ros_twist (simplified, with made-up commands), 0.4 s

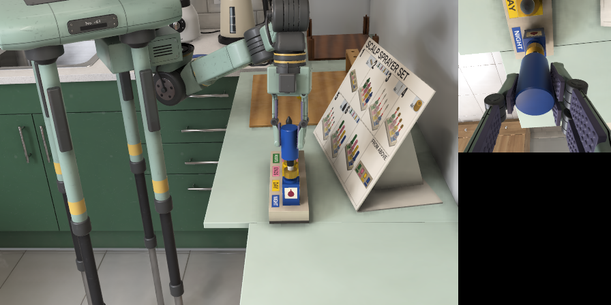R 264 -634 1085, -12 -16 -98, 81 -58 0, 34. Base. Camera -245 -1577 1585, 33 83 -44, 91 -40 -7

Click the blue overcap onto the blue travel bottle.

twist: {linear: {x: -0.001, y: 0.000, z: -0.100}, angular: {x: 0.00, y: 0.00, z: 0.00}}
gripper: {position: 0.000}
cmd_vel: {linear: {x: 0.000, y: 0.000}, angular: {z: 0.000}}
